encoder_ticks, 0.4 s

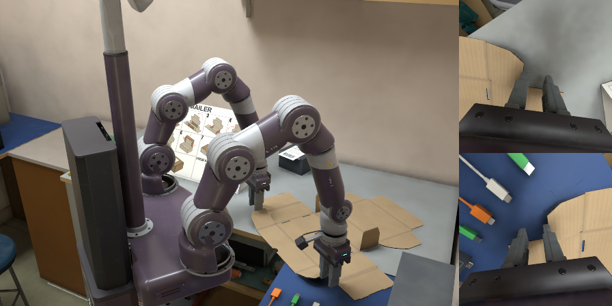R joints 10 22 29 110 -3 19 -7, 385 -252 40, 1 -2 -100, 1 100 -2, 28. L joints -6 20 33 106 -3 21 7, 389 157 39, 0 2 -100, 2 100 2, 27. Torso joints 664. Camera -271 -989 874, 40 81 -44, 90 -44 -1
2166,2299,2375,3298,2015,2260,1969,28,1978,2275,2426,3255,2018,2287,2133,27,664

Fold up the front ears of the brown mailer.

2160,2281,2363,3306,2043,2285,1947,30,1972,2258,2414,3260,2044,2310,2113,30,663
